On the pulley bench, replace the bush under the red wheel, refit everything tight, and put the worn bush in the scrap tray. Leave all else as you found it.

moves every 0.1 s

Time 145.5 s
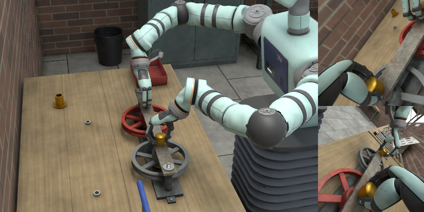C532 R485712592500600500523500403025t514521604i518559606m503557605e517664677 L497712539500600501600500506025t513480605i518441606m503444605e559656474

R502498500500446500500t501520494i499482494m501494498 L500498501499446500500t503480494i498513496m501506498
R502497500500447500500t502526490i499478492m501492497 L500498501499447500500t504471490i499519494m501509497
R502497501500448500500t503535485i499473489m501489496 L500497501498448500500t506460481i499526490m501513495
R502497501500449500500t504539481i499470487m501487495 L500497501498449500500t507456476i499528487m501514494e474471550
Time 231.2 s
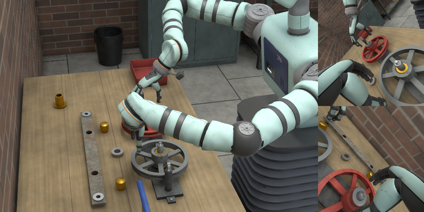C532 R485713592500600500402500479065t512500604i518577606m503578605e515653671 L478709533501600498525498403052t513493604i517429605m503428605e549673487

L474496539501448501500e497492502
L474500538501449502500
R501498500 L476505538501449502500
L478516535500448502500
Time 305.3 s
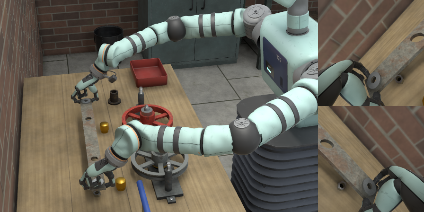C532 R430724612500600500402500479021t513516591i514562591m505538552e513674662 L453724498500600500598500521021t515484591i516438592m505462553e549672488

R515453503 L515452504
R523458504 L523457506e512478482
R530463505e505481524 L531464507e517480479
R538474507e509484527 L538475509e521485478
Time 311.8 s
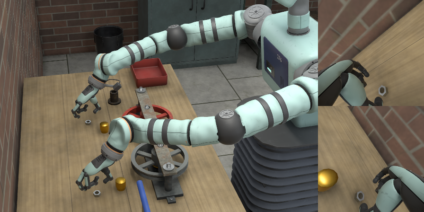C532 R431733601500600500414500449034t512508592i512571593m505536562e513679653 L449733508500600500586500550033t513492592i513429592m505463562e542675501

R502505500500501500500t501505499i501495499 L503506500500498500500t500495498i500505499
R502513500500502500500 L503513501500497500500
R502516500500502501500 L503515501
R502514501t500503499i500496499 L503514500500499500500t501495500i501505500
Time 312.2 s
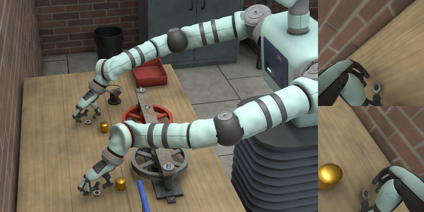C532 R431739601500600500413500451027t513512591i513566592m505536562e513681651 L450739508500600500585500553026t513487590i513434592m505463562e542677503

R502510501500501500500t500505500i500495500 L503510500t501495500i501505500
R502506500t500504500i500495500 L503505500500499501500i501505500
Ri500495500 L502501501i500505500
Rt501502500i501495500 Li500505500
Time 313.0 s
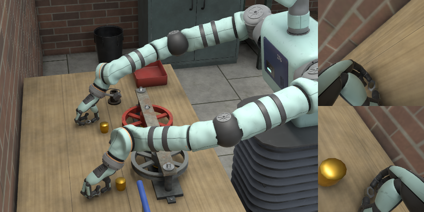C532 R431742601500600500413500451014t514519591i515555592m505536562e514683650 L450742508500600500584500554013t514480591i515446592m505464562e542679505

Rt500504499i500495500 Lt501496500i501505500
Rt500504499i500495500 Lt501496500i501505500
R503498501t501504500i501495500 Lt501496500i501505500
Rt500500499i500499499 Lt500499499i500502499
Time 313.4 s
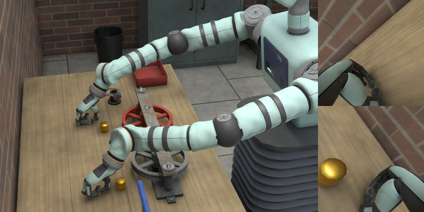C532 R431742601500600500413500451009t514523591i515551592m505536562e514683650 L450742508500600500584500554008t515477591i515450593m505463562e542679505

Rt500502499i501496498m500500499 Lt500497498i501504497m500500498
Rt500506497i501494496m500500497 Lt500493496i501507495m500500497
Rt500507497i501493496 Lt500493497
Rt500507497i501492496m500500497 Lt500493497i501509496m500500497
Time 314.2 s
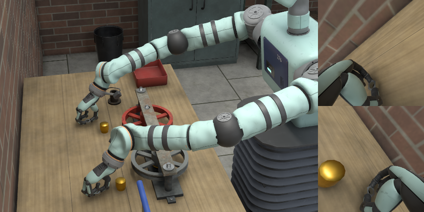C532 R431740601500600500413500451007t514524590i516551592m506536557e513683650 L450740508500600500585500553007t515476591i515449592m506463557e542679504

R503475500e497487505 L503476500
R504469500500497500500m500500498 L503470500500499500500e498484495
R505458502500484500500 L505458500500495500500m500499498e498477494
R510449504500468500500 L511448501500490499500
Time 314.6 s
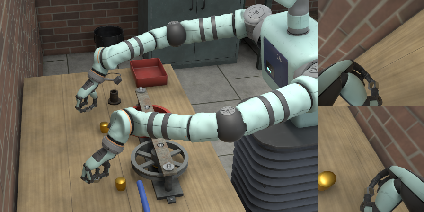C532 R432725601500600500422500438007t514524590i516551592m506536554e512676655 L451725508499600500582501558008t515476591i515449592m506463554e542671500

R522447508500456500500t501506497m500501498 L524447503500486499500
R535452513500448499500 L538453503500484500500
R547468517500445499500 L551469503500482500500e516478472
R555485519499444499500 L561485503501481499500
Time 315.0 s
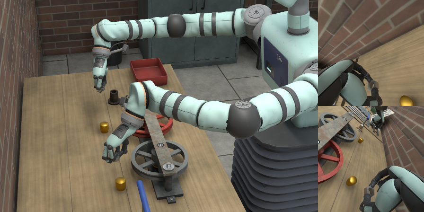C532 R448708607499600501487501401008t515524591i516551592m506537553e513672663 L469709509498600500565501576008t515476591i515449592m506462553e548660488

R558495521499444499500 L564495503501481498500
R559498522500445499500 L564499503500482498500
R555502521500451499500 L560502503500484498500
R549504519500459499500e505501514 L553503503500487498500
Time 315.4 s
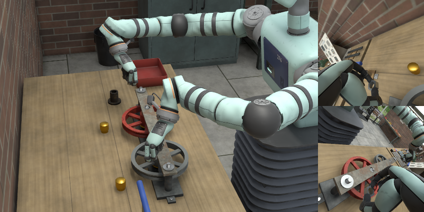C532 R469708615498600500553501415008t515524591i516551592m506537553e516675672 L492708510498600500546501589008t515476591i515449592m506462553e556653478

R536507513501471498500 L538507502500490498500
R522510508501482498500 L523509501500494499500
R510507503500491499500 L510506501501497499500
R504502501500497499500
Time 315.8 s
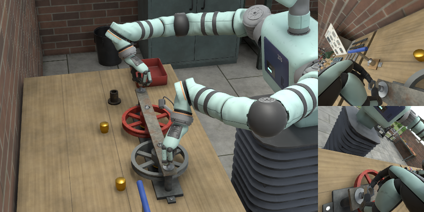C532 R480712619499600500577500436008t515524591i516551592m506537553e518676675 L503712510499600500537500593008t515476591i515449592m506462553e559651476

R502499500 L501499500
hold
R502499500 L502499500
R501502500 L501503500
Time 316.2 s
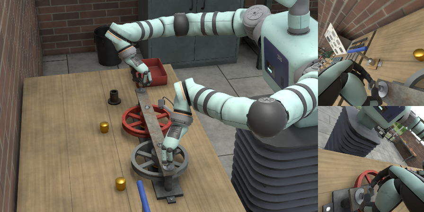C532 R480712619500600500577500436008t515524591i516551592m506537553e518676675 L503712510500600500537500593008t515476591i515449592m506462553e559651476

R500505499499500500500 L501506500
R500505499 L501506500
R501504500 L501504500499500500500
R502503500 L501503500
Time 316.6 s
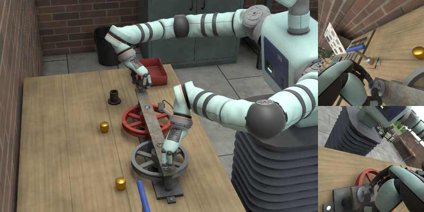C532 R480714619500600499577499436008t515524590i516551592m506537553e518677675 L503715510500600500537500593008t515476591i515449592m506462553e558652476

R502504500 L501504500
hold
R500502500
hold
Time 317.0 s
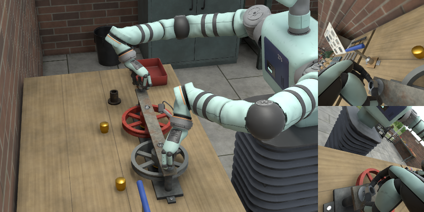C532 R480715619500600499577500436007t515525589i516551592m506537553e518678675 L503716511500600500537500593008t515476591i515449592m506462553e558653477

hold
R501496500t500504499 L501496500
R501491500 L501491500500500499500
R500489502497500498500 L500490500496500493500t499494497i502510494m500500499
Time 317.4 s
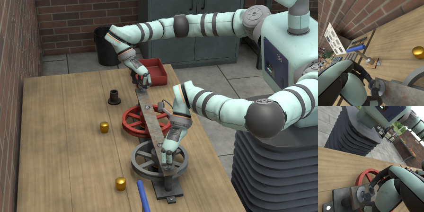C532 R480713619500600498577499436007t515525590i516551592m506537553e518677675 L503714510502600499537500593008t515476591i515449593m506462553e558652477

R501490504494500497500 L500492501492500487500
R501494503 L501493502491500486500
R501497501498500500500 L501494502493500489500
R501498500 L501496501496500494500
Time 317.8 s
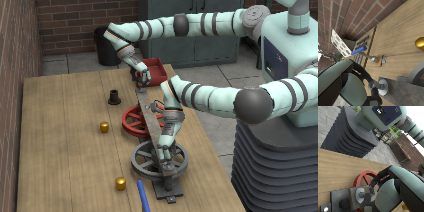C532 R479712620502600493577494436007t515525590i516551592m506537553e518677676 L503712511520597487538504592008t515476591i515449592m506462552e552647484

L501498500
hold
hold
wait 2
R501499500 L501499500
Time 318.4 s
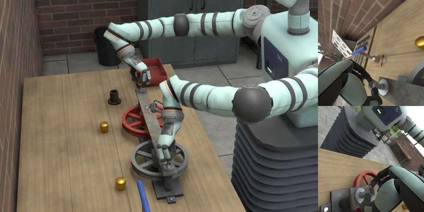C532 R479712620502600493577494436007t515525590i516551592m506537553e518677676 L503712511521597487538505592008t515476591i515449592m506462552e551647485

L500500499
R501499499
hold
Ri501490494
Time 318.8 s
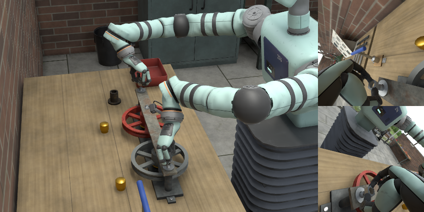C532 R479712619502600493577494436007t515525590i516551592m506537553e518677676 L503712510521597487538504592008t515476591i515449592m506462552e551647485

hold
R502500500500500499500 L502498500501500503500
R502504499499500497500 L502498500503500507500
R502506498498500497500 L503500500505500510500
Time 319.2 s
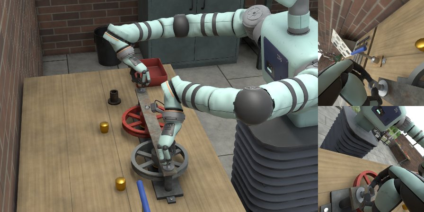C532 R479713619504600492576492436007t515525590i515551592m506537553e518677675 L503712511516598489538505593008t515476591i515449592m506462552e553648483

R502505499 L503501499507500513500
R502503500 L503501499507500513500
R502503500 L503502500506500510500
R502503500 L502502500504500506500
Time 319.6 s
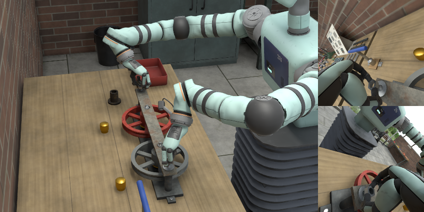C532 R480715619506599491576490436007t515525590i515551592m506537553e518679675 L503713511500600498537502593008t515476591i515449592m506462552e558650477

L501503500
L501504500
L501504500
L501502500
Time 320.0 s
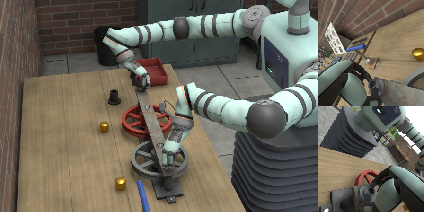C532 R480716619506599491576490436007t515524590i515551592m506537553e518679675 L503715511497600500537501593008t515476591i515449592m506462552e559652476

hold
hold
R501499500501508500500 L501499500499508500500
R501499500502518499500 L501499500499518500500
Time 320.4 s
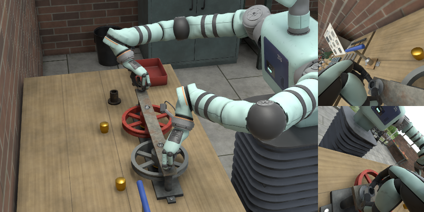C532 R480716619505599492573490433007t515524590i515551592m506537553e519679676 L503716511497600500541502591008t515476591i515449592m506462552e559653475

R501499500503532498500 L500499500499532500500
R500500500503544498500 L500499500499544500500e531512476
R500500500503549498500 L500499500499550499500
R500499501503551498500 L500499500499551499500
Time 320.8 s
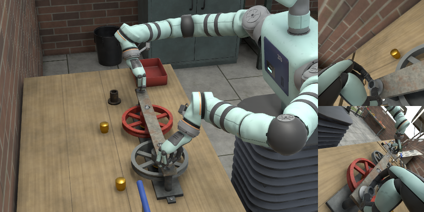C532 R479716619504600494523493403008t516524590i515551591m506537553e526682688 L502716511498600500585502552008t514476591i515449592m506462552e571657466

R500499501503551498500 L501499500499551500500
R500499501503550498500 L501499501499551500500
R501499502502550499500 L501499501499551500500
R501499502502549499500t498506497 L501499501500549500500
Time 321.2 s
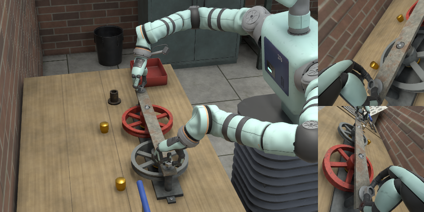C532 R479716619504600496457498410008t516524591i515551591m506537553e534676699 L502716511499600499599501488008t514475590i515448592m506462552e583656461

R501499502502548499500 L501499500500548500500
R502499502502548500500 L500498500500548500500
R502499502502549500500 L500498501500549500500t498495498
R502499502502551500500 L501498501500550500500
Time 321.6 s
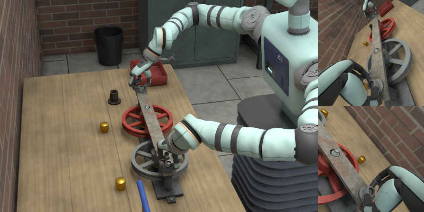C532 R479716620502600497408501461008t515524591i515551591m506537553e531674697 L502716511499600499566500424008t515475590i515448592m506462552e580660462

R502499502502551500500 L502499501500551499500
R503499501502550500500 L502499501500551499500e464511521
R503499501502543501500 L502498501500544500500
R502499500502534501500 L502498501500535500500
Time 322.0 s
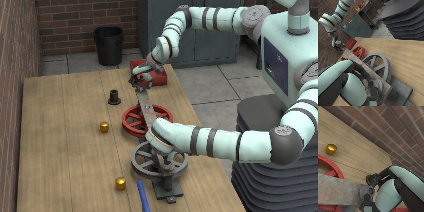C532 R479716620500600499409501541008t515524591i515551591m506537553e521671684 L502716512499600500490500401008t513475590i515448592m506462552e567665469

R503499500501530500500 L502498501500530499500
R503499500500525500500e487468477 L502498501500525499500
R502498500500513500500 L501498500500513500500
L501498500
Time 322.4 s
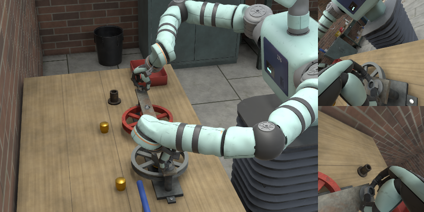C532 R479716620500600500428500569008t515524591i515551591m506537553e516661676 L502716512500600501457501410008t513476591i515448592m506462552e560666475

hold
R502498501500500500500
hold
hold
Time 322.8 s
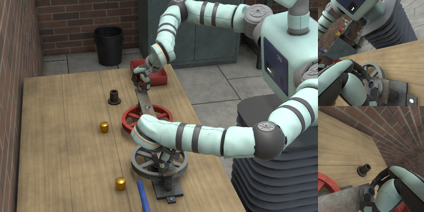C532 R479716620500600500428500570008t515524591i515551591m506537553e516661675 L502716512500600500456500410008t513476591i515448592m506462552e560666475

R502499500500499500500t499504498i501494497 Lt500497499i501507497
R502499500500497500500t500501500i500499500 L501498500499498500500t500499500i500501500
R501498500500495500500t500499500i500501500 L501498500499495500500t500501500i500499500
R501499501499493500500t500498500i500501500 L501499500500492500500t500502500i500498500
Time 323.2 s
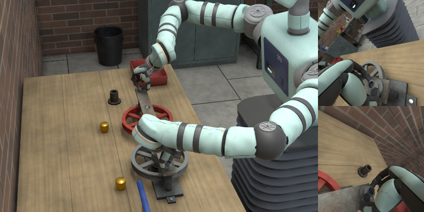C532 R479716620500600501425500566009t516523591i515552592m506537553e516661676 L502716512500600500461499408009t513476591i515447593m506462552e560666474

R501499501499485500500t499497500i500502500 L501499500501485500500t500503499i500498499
R501498500500474500500t499497500i500503500 L501498500500475500500t500503500i500498500
R501498499500461500500t499495500i499507500m500499503 L501498500500461500500t500504500i499493499m500501503
R501499499499451500500t499497500m500500505e523513535 L501498499500450500500t500502500m500501505e533490478
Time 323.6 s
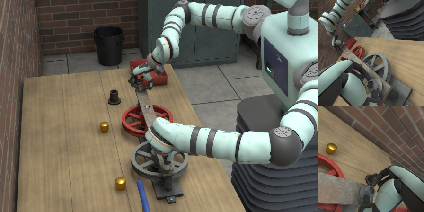C532 R479716620501600500403501525016t515519591i514557592m506537554e521667685 L502716512500600499507499400015t513480591i514443592m506463554e568666468

R501498499499446500500t499499500m500500505 L502498498500446500500t501501500i500496499
R501497500500444501500m500500505 L502499499500445500500m500500505
R500498500499446501500m500500505 L501499500501447501500i500501500m500500505
R500499500499449500500 L501498500501449501500m500500505
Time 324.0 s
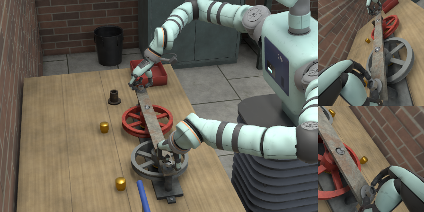C532 R480716620500600501416501447017t514519591i514560592m506537560e531668698 L502716511501600499577499437016t514481591i514440591m506464560e581657461

R500498500499450500500 L502499501500451500500
R500498500499451500500 L502499501500452500500
R500498499499450500500m500500501 L501498500500450501500
R501498499499448500500 L500498500500447501500
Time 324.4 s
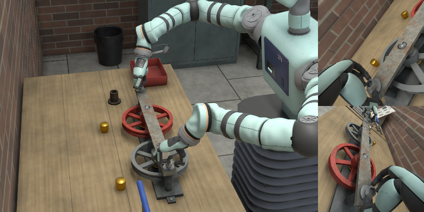C532 R479716620500600501475501403017t514519591i514560592m506537562e532669698 L503716511501600500600499506016t514481591i514441591m506463562e580654462

R502498500500446500500 L500498500500445501500
R502498500500444500500 L500498500499444501500e460497523
R501498500500444499500 L501498500499444500500
R501498500500444500500 L501497500499444499500
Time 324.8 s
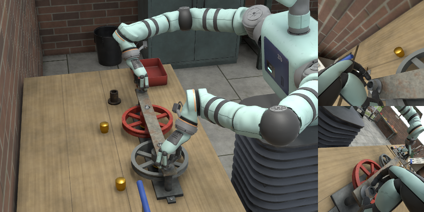C532 R479716620500600499555499417017t514519591i514560592m506537562e522674685 L503716511500600501562499578016t514481591i514441591m506463562e565653471

R502498500501457501500 L501498500498457499500
R502497500501479501500 L501497500498479500500
R502497499
hold
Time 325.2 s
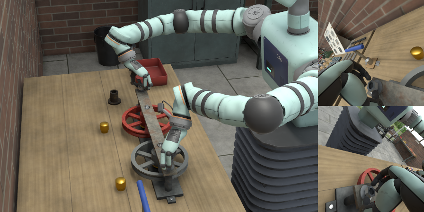C532 R479716620500600499577500436017t514519591i514560592m506537562e518673677 L503716511499600500538501593016t514481591i514441591m506463562e557649478

hold
R501499500501501500500t501505500i501495500 Lt501495500i501505500
R501499500501502500500 L500500500500502500500
R501499500500504500500i501495500 L501499500500505500500
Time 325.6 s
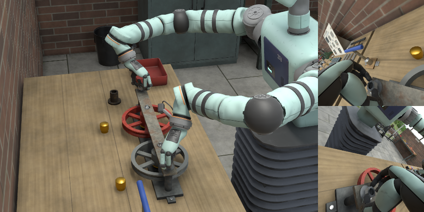C532 R479716620500600500575500434012t514522591i515556592m506537562e518673676 L502716511500600500540501592010t514477591i515445591m506463562e557649478

R501498501500508500500i500496500 L502498500500508500500i500504500
R502498501500516500500t500502500 L502498500500515500500t500500499i500503499
R502499500500525500500i500499500 L502499500500525500500t501490495i502511494m500500498
R501498500500539500500t499498499i500499499 L501499501501539500500t502480488i504519487m500500497
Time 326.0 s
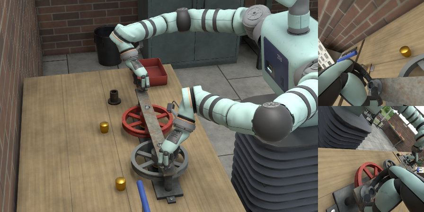C532 R479716620500600501558501419009t514524591i515554592m506537562e520673682 L503716511500600500559500580008t515476590i515447591m506463562e562652473

R501498500500550500500t501510495i502489494m500500498 L501499501501549500500t503474484i506523482
R502499500499554501500t503520488i505480487m500500497 L502499500500554500500t503476485i505522483m500500497e538506476
R501499501499555501500t504527483i506475481 L502499500500556500500t503475484i505524483m500500497
R500499501499554500500t504525484i506476482m500500497 L502499500500555500500t503477485i505523484
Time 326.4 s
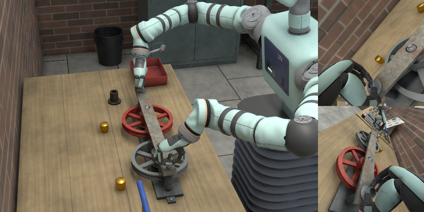C532 R480716620500600501483501401008t515525590i515553591m506537560e530671697 L503716511501600500599499515006t514474590i515447591m506463558e577655463

R500498501499553500500t502523486i505477484m500500497 L502500500501553500500t503480488i504521487m500500497
R502499501500551500500t501521488i505478486 L502500500501550500500t502484490i503519489
R502499500500549501500t499518490i504480488m500500497 L502499500500548501500t502488493i503515492m500500497
R502499500500550501500t498514492i503483490 L502499500500549501500t501491495i501512494
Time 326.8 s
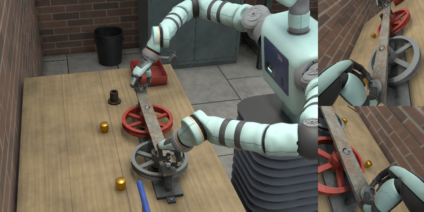C532 R479716620500600501414501449007t517526590i515553592m506537556e532666699 L503716511500600499575499434006t515474591i515447591m506463555e582655461

R502499501500553501500t498511494i503486492m500500498 L502499500501553500500t501494496i501510495m500500498
R501499501500555500500t498508496i502488494m500500498 L502499500501555500500t501495497i502509496m500499498
R501499500500556500500t498505497i499490495m500500498 L502499500501555500500
R502498500501556501500t499504498i498492496m500500498 L502499500501555499500t500493497i502510495
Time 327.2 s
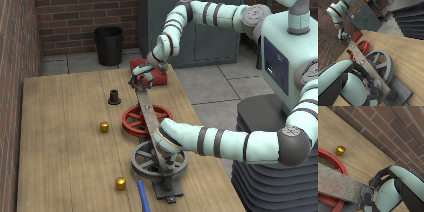C532 R479716620501600499404501529007t515525590i515553592m506537554e523666688 L503716511500600500503500400007t515474590i515446592m506462552e572664466

R502498500501555500500m500501498e473480453 L503498500500555499500t501491496i502513494e457506530
R502498500501540500500t500506498i502490496 L503498500500541500500t501489495i503515492
R502497500502519501500t500507497i502490495 L502498500500519500500t502488495
Rt500508497i502489495
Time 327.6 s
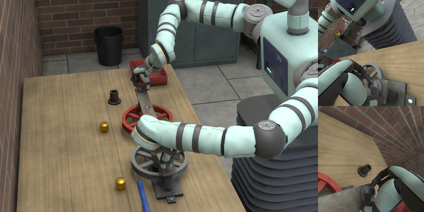C532 R479716620500600500428500570008t515525590i515552592m506538552e516659675 L503716511500600500456500410007t515474590i515447592m506462552e560665474

Rt500507497i502491495 Lt501489495
Lt501490495i502513493
R502498500500499500500t500503499i501496498 Lt500495498i501506497
R502498499500498500500t500499500i499500500 L502498500500498500500t501500500i500500501
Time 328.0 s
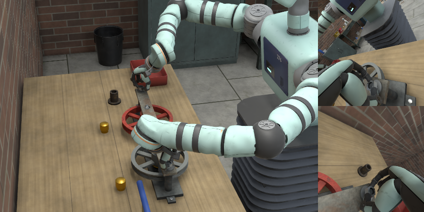C532 R479716620500600500428500569008t515525590i516553592m506538552e516659675 L503716511500600500456500410007t514475590i515447592m506462552e560665474

R502498499500496500500i499501500 L502498500500496500500t500501500i500499500
R502498500500494500500t499498500i499502500 L502499500500494500500t500502500i500498500
R502498500500488500500t500497500i500502500 L502499500500487500500t500503500i500497499
R501498500500479500500t500496500i500503500 L501498500500479500500t500504500i500497500
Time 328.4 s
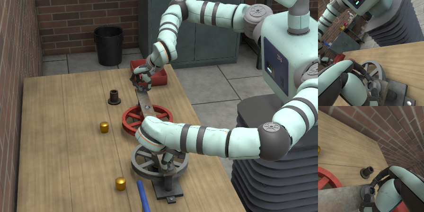C532 R479716619500600500418500558012t515523590i515556592m506538552e517661677 L503716511500600500470500404011t514477590i515444592m506462552e562665472

R501499500500467500500t500496500i500505499m500499504 L501498500500467500500i499495500m500501504
R502499501500455500500t499498500i499505499m500499505 L501499501500454500500m500502506e531492479
R502499501500447500500i499503499 L501498501500447501500t500501500m500502506
R501498501500444501500i499500500m500500505 L501498500500445501500i500500499m500500505
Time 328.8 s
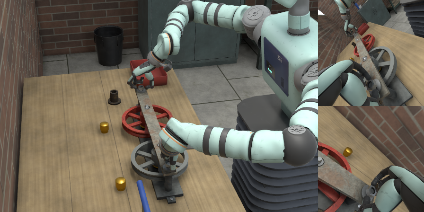C532 R480716619501600501400501492017t514520590i514560591m506537557e525667691 L503716511501600499539498408015t514480590i514440592m506464558e575662464

R500498501499446501500i500499500m500500505 L501499500500446501500m500499504
R500499501499449500500 L501499501501449501500m500499503
R500499501499451500500m500500503 L501499501501452500500
R500498501499452500500 L501499501501453500500t500501500m500500501
